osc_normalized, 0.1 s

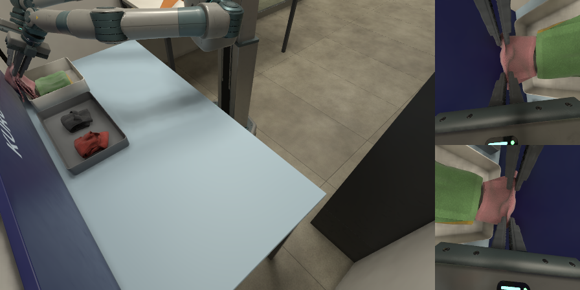R 919 -141 162, 57 39 -72, 72 17 67, 8. L 898 -49 164, 69 -8 -72, -72 -17 -67, 8. Base. Camera 546 1077 765, -28 -55 -79, -89 45 0

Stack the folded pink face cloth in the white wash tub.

[-0.042, -0.011, -0.001, -0.010, 0.031, 0.001, 0.91, -0.042, -0.011, -0.004, -0.003, 0.037, 0.003, 0.92, 0.000, 0.000, 0.000]
